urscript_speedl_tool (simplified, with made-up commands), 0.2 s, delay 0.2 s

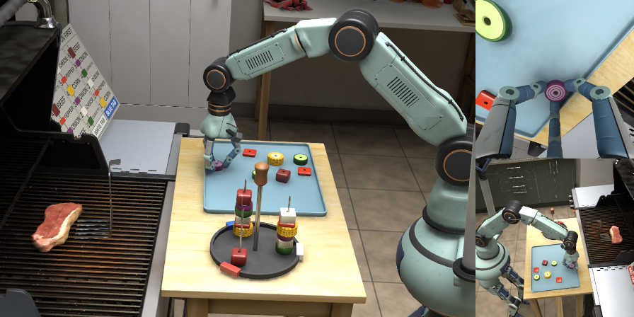R -8 865 1585, 0 100 0, -100 0 -7, 32, tips 0 -23 146, 22 13 146, -20 12 146. Base. Camera 1832, 3 47 88, 100 -6 0

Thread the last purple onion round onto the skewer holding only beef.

speedl(in_tool([0.063, 0.004, -0.181, 0.00, 0.00, 0.00]), a=5)
rq_move(225)
set_thumb([0.000, 0.000, 0.000])
set_index([0.000, 0.000, 0.000])
set_middle([0.000, 0.000, 0.000])
set_base([0.000, 0.000, 0.00])
